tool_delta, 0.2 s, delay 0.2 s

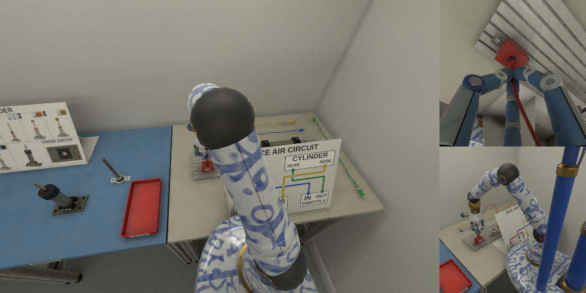R -56 617 464, 0 100 0, 95 0 30, 3, tips 0 -8 147, 8 5 147, -9 5 147. Base. Head -8 50. Camera 735, 0 77 64, 100 0 0

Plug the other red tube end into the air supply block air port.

R499500511500500500497t500513494i485491491m515491491 B500500500 E500500
